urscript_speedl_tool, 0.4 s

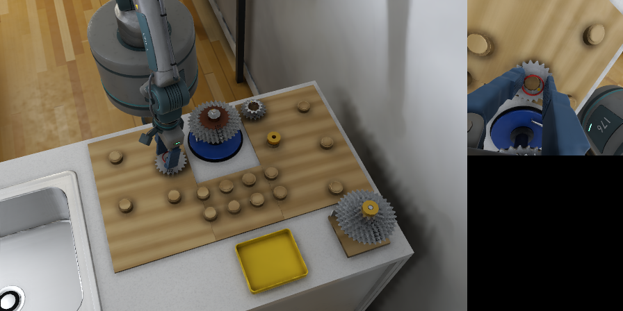R -192 1108 737, -18 98 1, -52 -11 85, 37. Base. Camera 1160, 0 84 55, 100 0 0

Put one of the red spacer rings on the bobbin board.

speedl(in_tool([-0.005, -0.008, 0.031, 0.00, -0.02, 0.00]), a=5)
rq_move(164)
set_base([0.000, 0.000, 0.000])
